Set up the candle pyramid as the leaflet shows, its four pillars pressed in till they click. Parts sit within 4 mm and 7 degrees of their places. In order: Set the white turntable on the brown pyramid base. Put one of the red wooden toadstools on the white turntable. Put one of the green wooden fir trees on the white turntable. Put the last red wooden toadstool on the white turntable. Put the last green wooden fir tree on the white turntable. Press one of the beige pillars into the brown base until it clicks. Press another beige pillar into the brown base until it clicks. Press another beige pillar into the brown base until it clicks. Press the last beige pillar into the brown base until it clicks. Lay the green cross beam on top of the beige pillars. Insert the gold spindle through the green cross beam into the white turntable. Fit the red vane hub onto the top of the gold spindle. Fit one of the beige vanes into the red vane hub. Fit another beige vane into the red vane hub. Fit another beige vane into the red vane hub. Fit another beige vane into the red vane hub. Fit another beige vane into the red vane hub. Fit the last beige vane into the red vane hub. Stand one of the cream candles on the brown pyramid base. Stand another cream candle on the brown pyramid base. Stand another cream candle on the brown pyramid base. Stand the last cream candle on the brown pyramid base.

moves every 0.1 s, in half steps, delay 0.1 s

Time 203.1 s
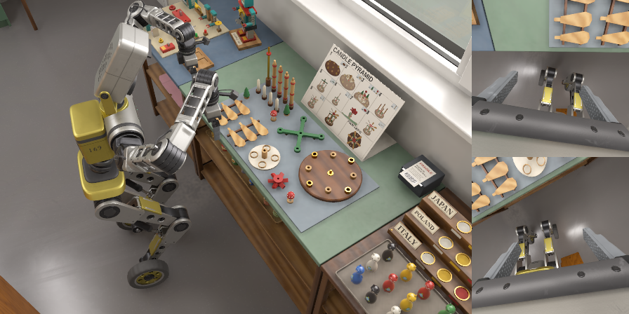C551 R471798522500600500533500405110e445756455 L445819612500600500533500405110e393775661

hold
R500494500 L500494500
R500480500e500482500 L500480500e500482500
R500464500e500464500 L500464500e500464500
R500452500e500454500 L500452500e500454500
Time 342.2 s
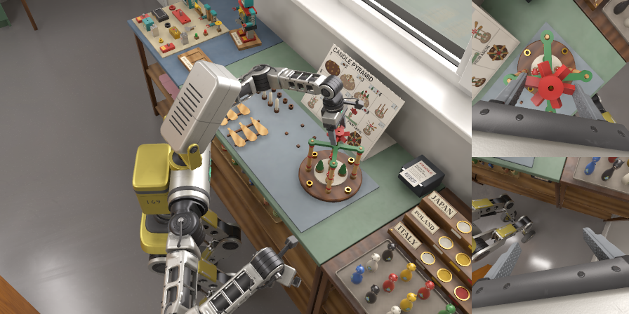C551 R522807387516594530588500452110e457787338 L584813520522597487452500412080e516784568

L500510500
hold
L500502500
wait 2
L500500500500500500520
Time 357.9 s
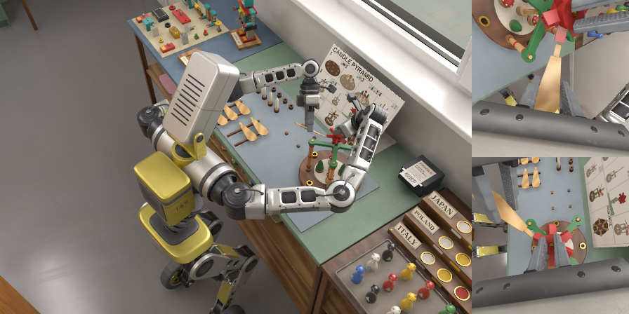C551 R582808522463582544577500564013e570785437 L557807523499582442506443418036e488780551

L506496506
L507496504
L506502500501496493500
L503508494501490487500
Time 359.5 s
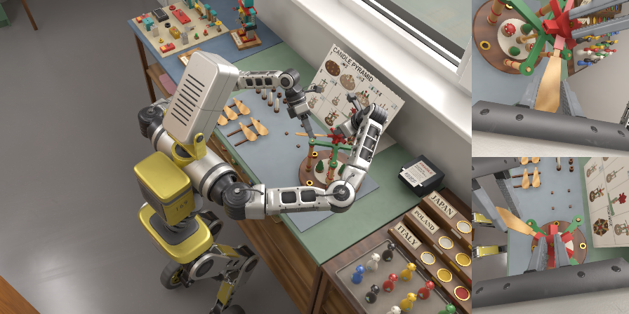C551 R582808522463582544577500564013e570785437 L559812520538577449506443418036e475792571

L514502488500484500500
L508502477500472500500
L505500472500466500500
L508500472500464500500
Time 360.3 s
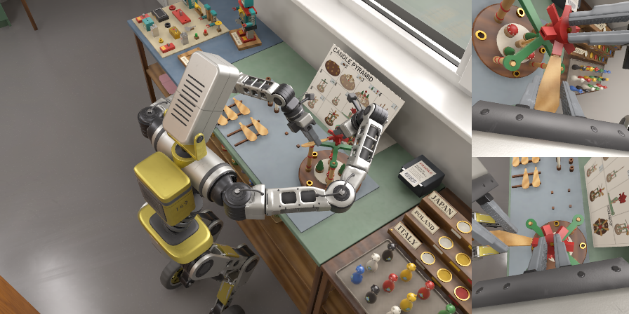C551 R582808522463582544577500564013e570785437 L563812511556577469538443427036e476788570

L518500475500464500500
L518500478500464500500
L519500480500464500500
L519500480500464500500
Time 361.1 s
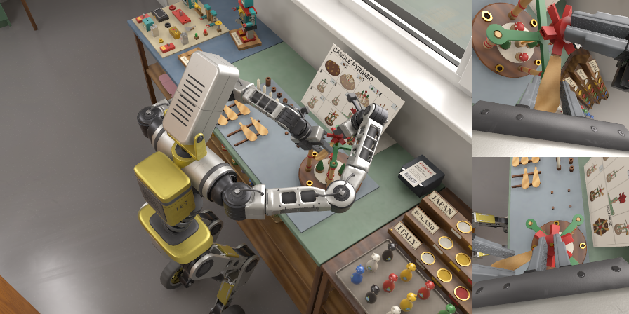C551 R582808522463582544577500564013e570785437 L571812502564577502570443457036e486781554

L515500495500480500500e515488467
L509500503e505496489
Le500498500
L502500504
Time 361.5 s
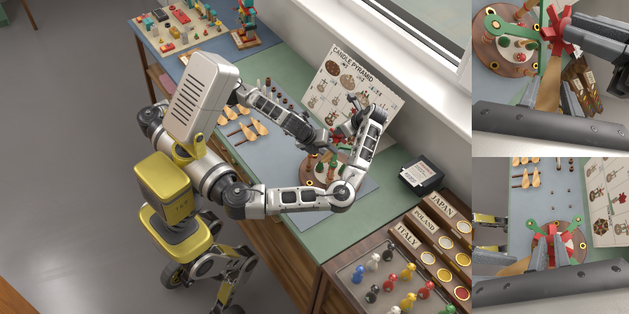C551 R582808522463582544577500564013e570785437 L574812501563577509575443466036e489779547

hold
hold
L501500501501498501516
hold
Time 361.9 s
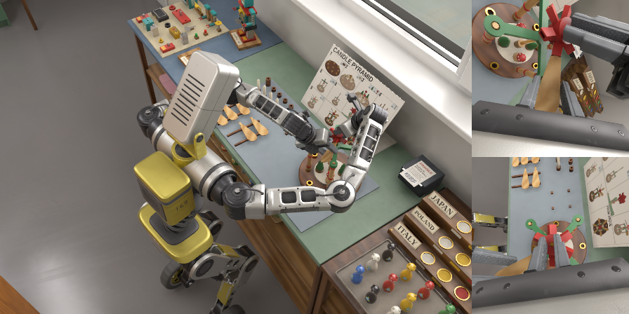C551 R582808522463582544577500564013e570785437 L574812501563577509575443466038e489779548

L501502499500500500500
hold
L496498499
L491490497
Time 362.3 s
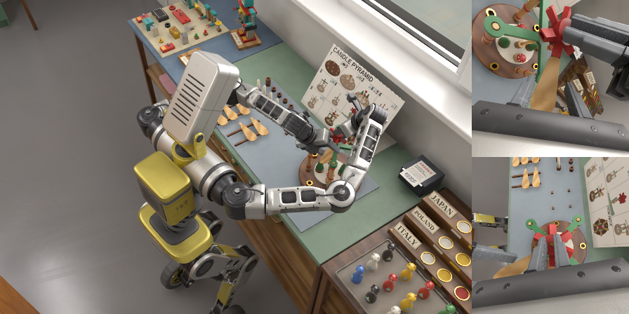C551 R582808522463582544577500564013e570785437 L574812502563577510575443466052e489779547

L484482499
L473476502
L462480511500496503500
L453492524500490508500
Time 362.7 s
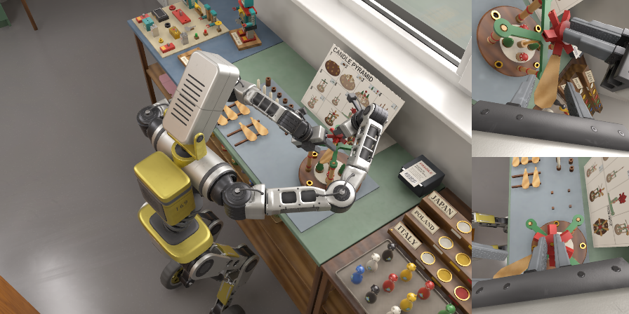C551 R582808522463582544577500564013e570785437 L569808502563577510575443466052e488777549

L446512542500484511500
L444532559500478514500
L441548571502476516500e474508545
L440556575502474518500
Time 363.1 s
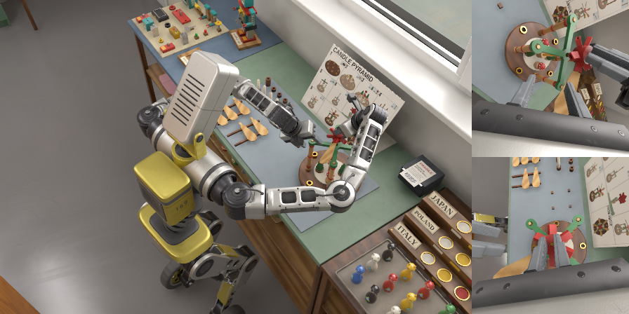C551 R582808522463582544577500564013e570785437 L558812512554582518583450477052e484777557

L438556577502474518500
L438556577502474518500
L438556577502474518500
L438556577502472518500e466518539
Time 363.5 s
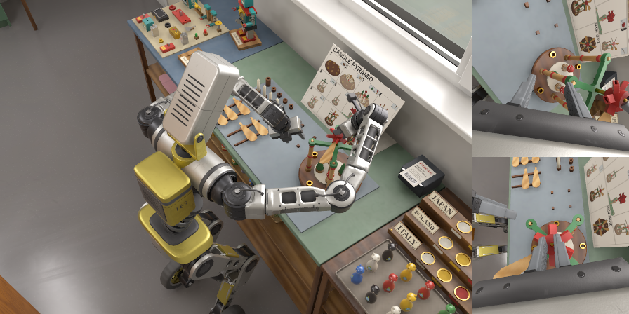C551 R582808522463582544577500564013e570785437 L545824528539588528592461493052e478781567

L438554577502472518500
L440554575502474518500
L438554574502474518500
L438554574502474518500
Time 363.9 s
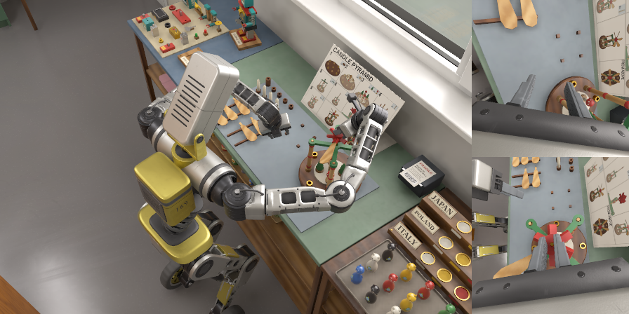C551 R582808522463582544577500564013e570785437 L532836545521591535596474511052e470786575

L438554574502474518500e461516529
Re500494497 L437554572502474518500
L438552574502474518500
L437552572500472517500
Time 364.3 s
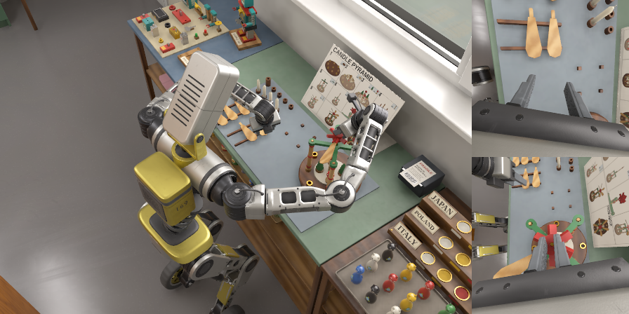C551 R582808522463582544577500564013e570785437 L518847560502592539595486529052e461790582

L438554571502474516500
L444554568502476516500
L453552555502480516500
L464546541502486510500
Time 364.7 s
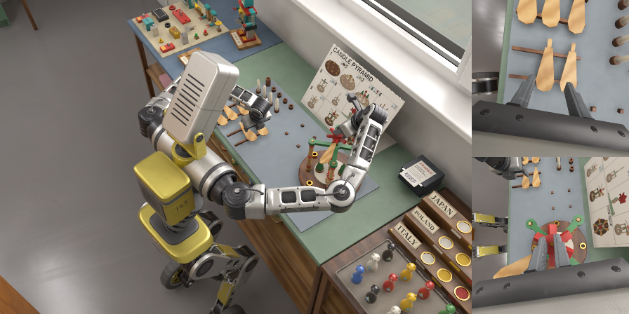C551 R582808522463582544577500564013e570785437 L505859575483591538588497547052e452796587

L479536525500492506500
L490526513500496503500
L497516503501498501500
hold
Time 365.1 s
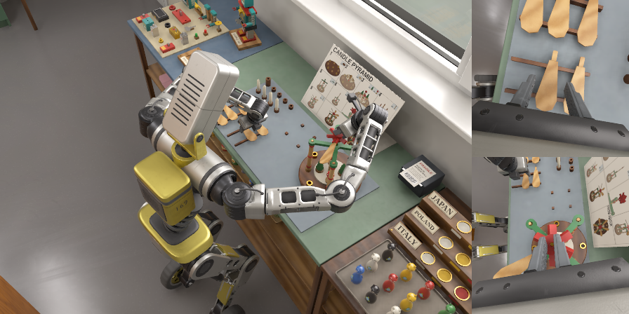C551 R582808522463582544577500564013e570785437 L501866580477590537586500552052e449799587

hold
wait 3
L503500500
hold
hold
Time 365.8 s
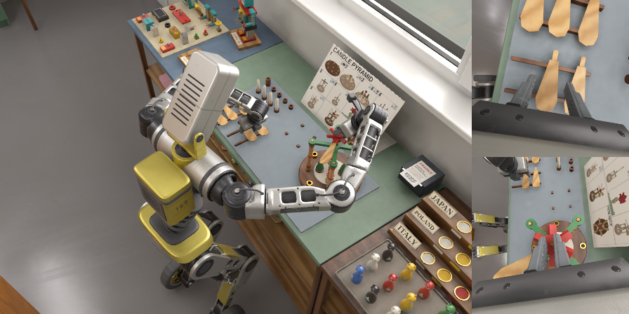C551 R582808522463582544577500564013e570785437 L501866580477590538586500552052e450800587

hold
L500510500500500500493
L500518500
L500526500
L503528500500498500500
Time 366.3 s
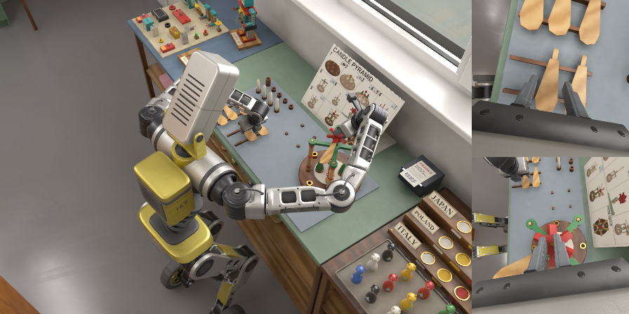C551 R582808522463582544577500564013e570785437 L502868580477590538586500552045e450801587

L501522499
L500512500
L500506500
hold
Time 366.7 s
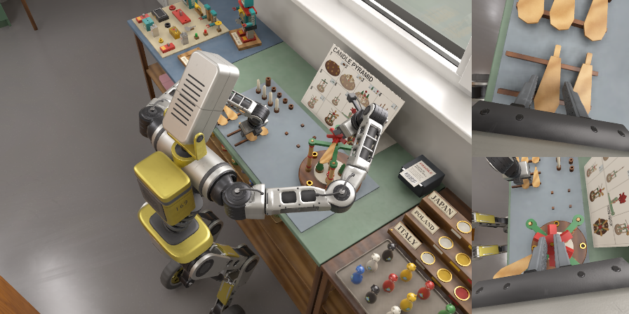C551 R582808522463582544577500564013e570785437 L502872580477590538585500553045e451803586

hold
hold
L500500500500500500481
hold
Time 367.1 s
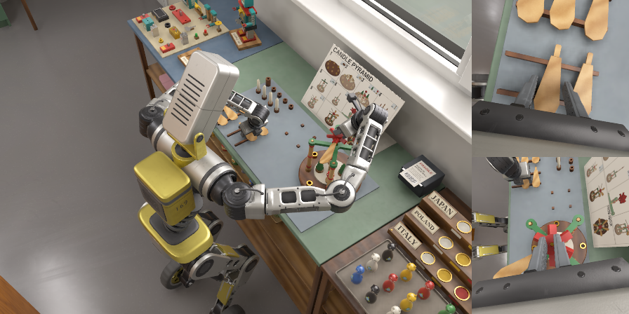C551 R582808522463582544577500564013e570785437 L502873580477590538585500553044e451803586

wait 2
L501498501
L501492501
L501482499500502500500
L503474497497504500500e497480506
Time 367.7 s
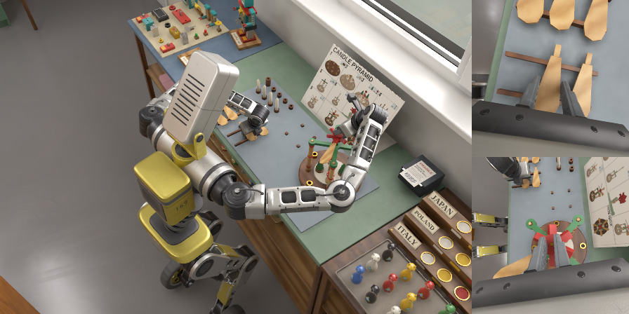C551 R582808522463582544577500564013e570785437 L502872580477590538585500553036e451803586

L508466494496508499500
L514462488494514497500
L521462481491520497500
L529464475489528495500
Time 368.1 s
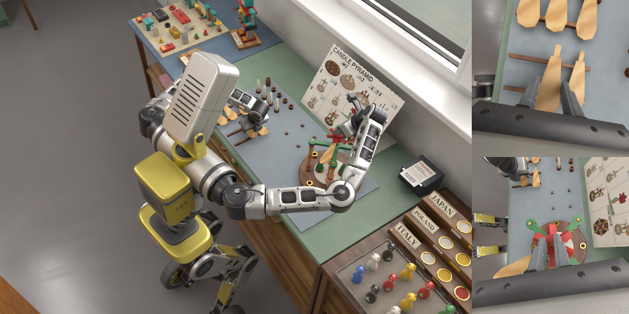C551 R582808522463582544577500564013e570785437 L503865578480591536588500547036e450799587

L533466471486532495500
L532468469486534495500
L533468468484534493500
L535468469484534493500
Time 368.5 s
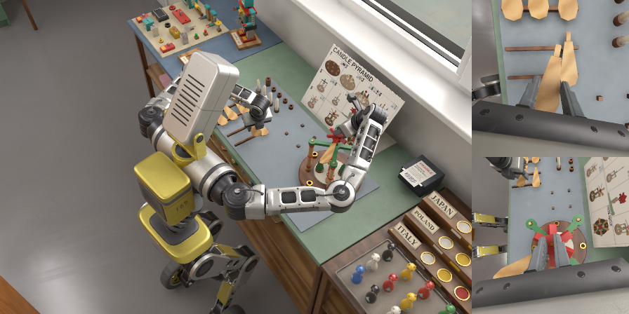C551 R582808522463582544577500564013e570785437 L510858572491595531597500526036e451796587

L535468469484534493500e503484500
L533468468486534495500e507480498
L533466468486534492500
L533466468486534492500
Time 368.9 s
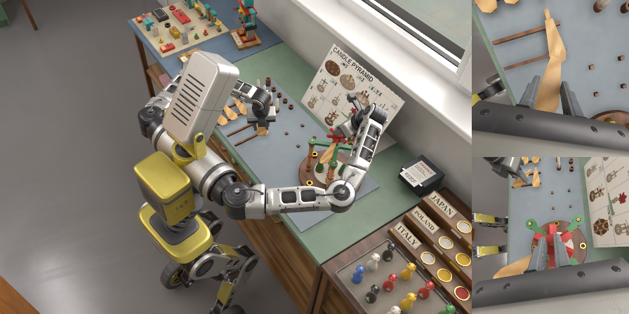C551 R582808522463582544577500564013e570785437 L517851565502598521600497501036e452792587

L533466468484534493500
L533466465486534495500
L532466467486534495500
L532468467484534493500
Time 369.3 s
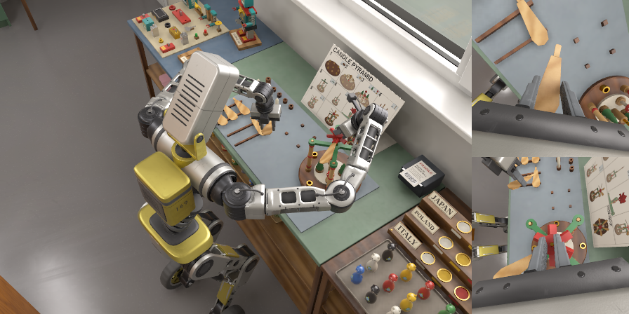C551 R582808522463582544577500564013e570785437 L524843558511599508597491476036e453791587

L532468467484534493500
L530466468486534492500
L530464468486534492500
L529466467486534495500
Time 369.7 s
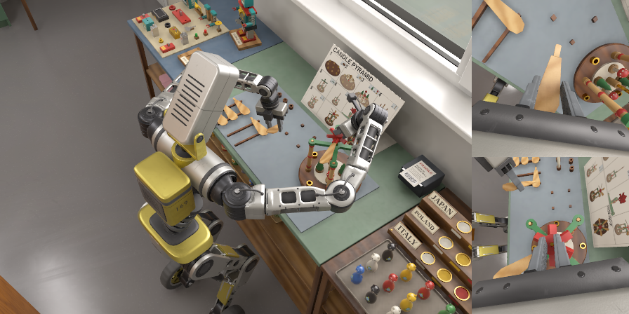C551 R582808522463582544577500564013e570785437 L530836551516598493587483454036e456790585

L530466465486534495500
L530466465484536493500
L529466467484534493500
L527466468487534493500
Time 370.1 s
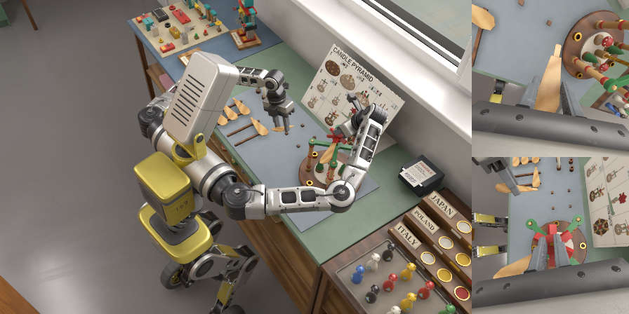C551 R582808522463582544577500564013e570785437 L536828544517596478571473436036e462790582

L529464467487534493500
L529464467484534493500
Re500502500 L527466468484534493500e535488472
L527466468486534492500
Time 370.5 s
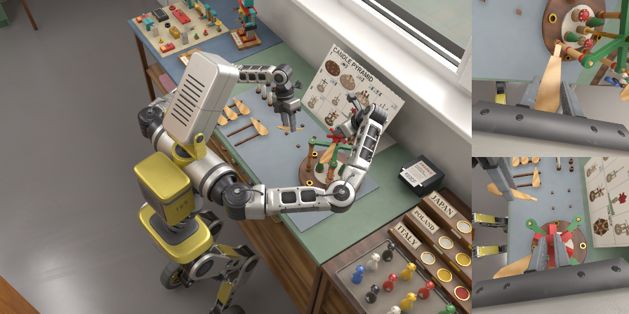C551 R582808522463582544577500564013e570785437 L543820536513591462549460422036e470788575

L526464467487534493500
L526464467486534495500
L527466468486534495500
L529470470487532493500
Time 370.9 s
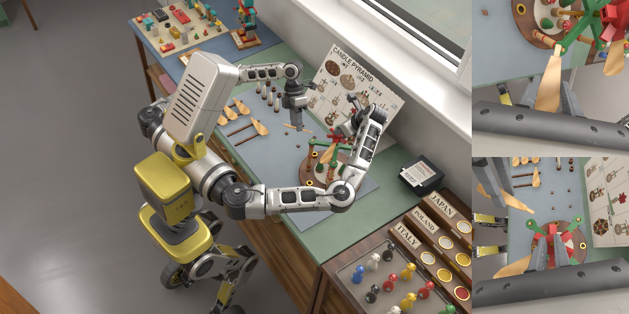C551 R582808522463582544577500564013e570785437 L548813529507587451529451418036e476786569

L529476472489526495500
L528486479493520496500
L524494487494512497500
L518500492497506497500
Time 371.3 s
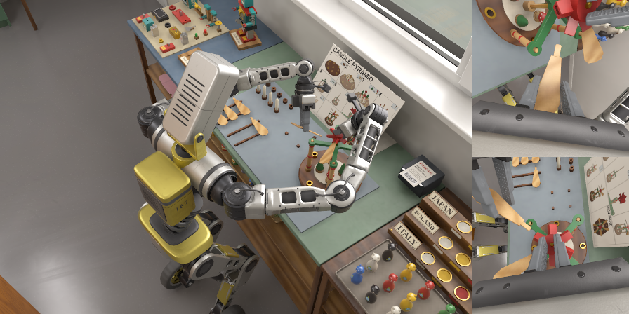C551 R582808522463582544577500564013e570785437 L554808524500582443511444418036e485782557

L511502497
hold
hold
hold
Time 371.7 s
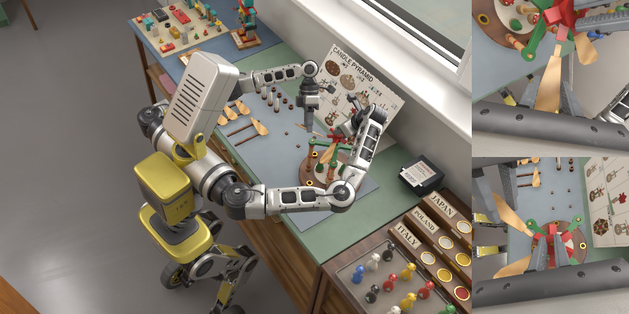C551 R582808522463582544577500564013e570785437 L556807522499582442508442419036e487781552

L504500501
L507498504
L507496504
L506496503
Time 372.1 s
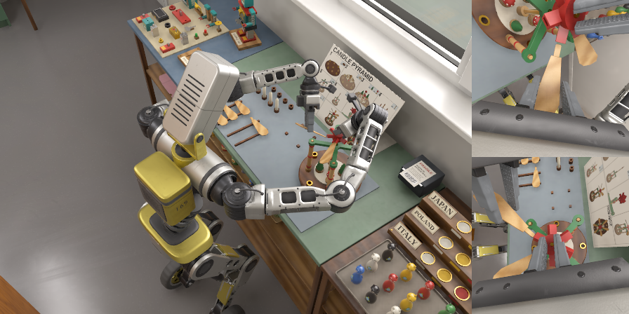C551 R582808522463582544577500564013e570785437 L557807523499582442508442419036e488780551

L506496503
L507498504
L507502501503496494500
L503508497504490487500
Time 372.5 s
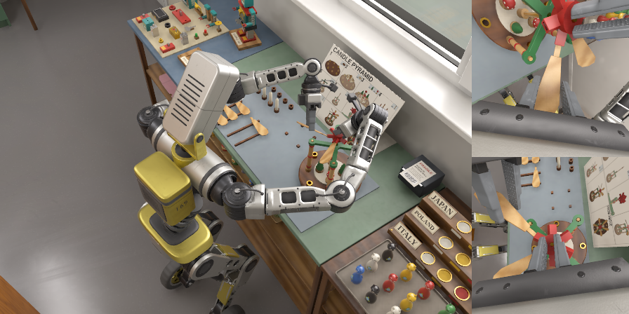C551 R582808522463582544577500564013e570785437 L558806523499582442508442419036e489778547

L498510496502488483500
R499506501 L497510494501488484500
L500506494500492492500
L500504497
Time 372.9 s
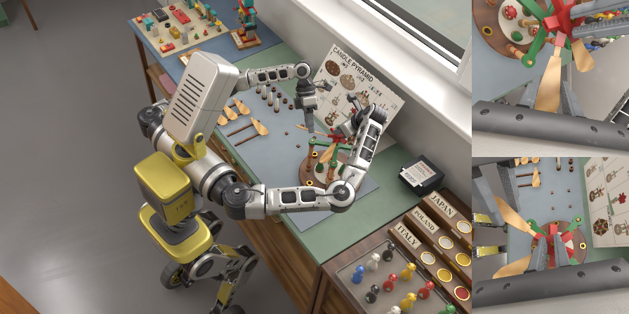C551 R582808522463582544577500564013e570785437 L558808522513582445508443418036e483784560

hold
hold
hold
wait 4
L503510497501492487500e481512529
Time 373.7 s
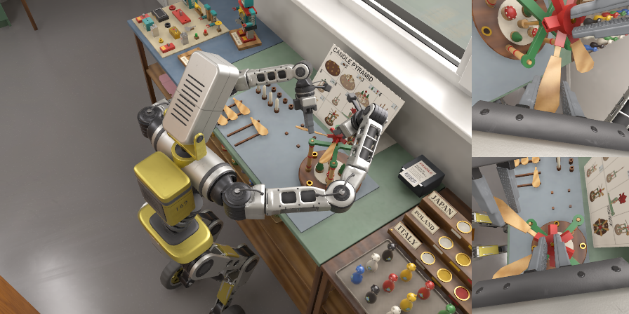C551 R582808522463582544577500564013e570785437 L558808522514582444508443418036e482785561

L501518493502486474500e459526555
Re500504500 L503522491503482470500e455534554
L507518490502480474500
L513512493500488483500
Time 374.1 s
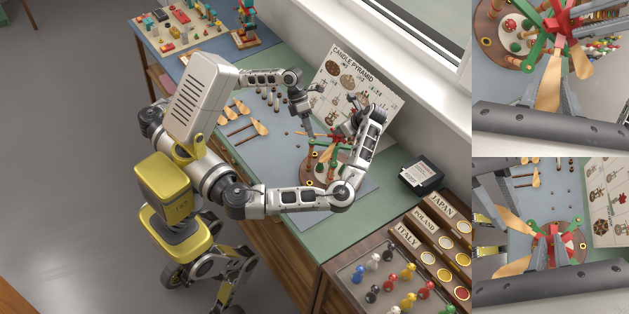C551 R582808522463582544577500564013e570785437 L559812520533579448507443418036e476790570

L517506497500494494500
L515502490500484500500
L509500479501472501500
L506500473500466500500
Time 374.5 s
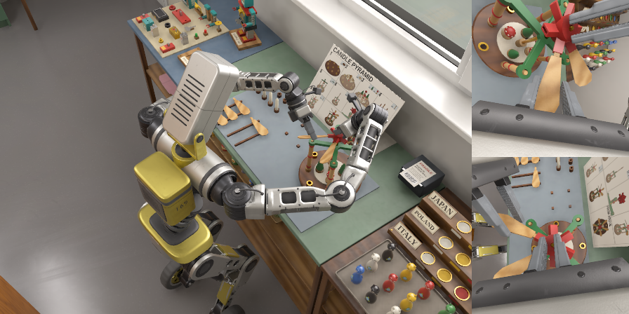C551 R582808522463582544577500564013e570785437 L561813518543577453513443419036e474792571

L509500473499464499500
L509500473499464499500
L511500474500464500500
L513500474500466500500
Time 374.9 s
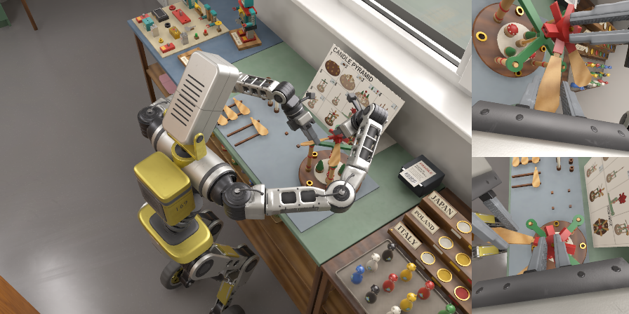C551 R582808522463582544577500564013e570785437 L563813512554577466534443425036e475789571

L515500476499466499500e516476480
Re500494497 L518500475499466499500
L519500477500464500500
L519500480499464501500
